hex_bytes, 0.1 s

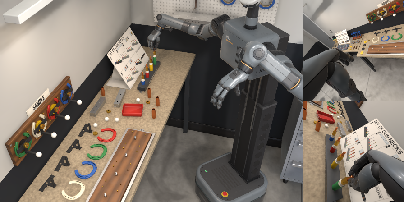R -20 1292 2235, 1 100 -1, -83 0 -55, 0, tips 16 36 123, 24 56 124, 6 49 122, -13 40 64. L 280 887 1118, 0 100 0, 90 0 44, 96, tips 17 13 122, 29 -106 123, 6 -107 125, -18 -107 121. Base. Camera 2318, -2 63 78, 100 3 0

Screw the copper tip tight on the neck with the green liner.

7FA7FC80680A801A80FFF80581C7F28007F37F98007F47F8800800800800800800800800800000800800800800800800800800800800800800800800800
